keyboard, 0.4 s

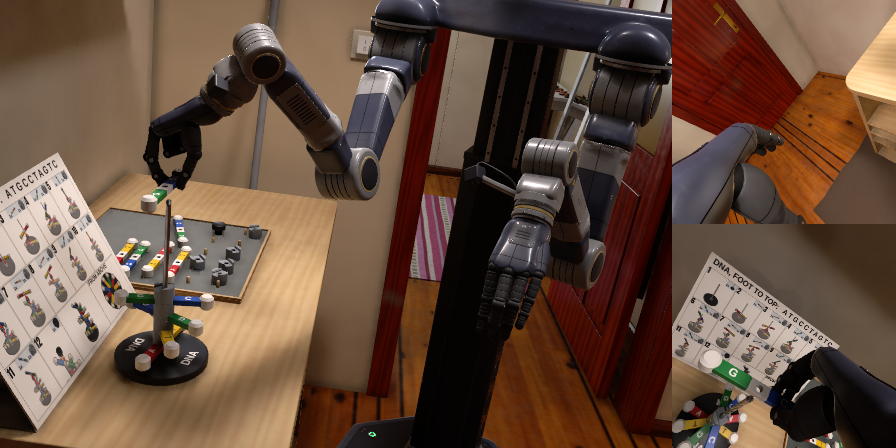R -208 365 1074, -1 100 -1, -99 -1 15, 10, tips 15 34 124, 24 59 126, 6 60 125, -10 43 56, -22 42 51. L 292 466 952, 0 100 0, 41 0 91, 96, tips 15 12 123, 21 -106 124, 4 -106 125, -13 -107 122, -28 -104 102. Base. Camera 1417, 4 35 93, 99 -12 0

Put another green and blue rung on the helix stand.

R> d6 f10 s1 x10
